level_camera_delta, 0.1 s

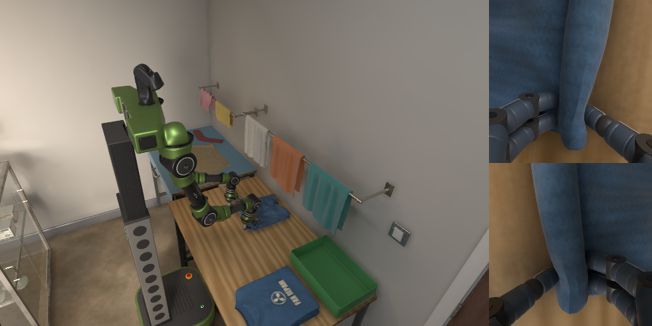R 85 1327 1333, 29 91 30, 80 -40 44, 26, tips 0 -20 144, 12 23 147, -12 23 147. L -11 1328 1515, 41 91 8, -81 40 -44, 18, tips 0 17 143, 12 -18 145, -12 -18 145. Base. Camera 1349, 1 54 84, 100 -3 0

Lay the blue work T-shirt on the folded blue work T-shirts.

R503503501503500495492t500506499i500492498m500492498 L503502501502500495510t500506503i500498501m500496502 B500500500
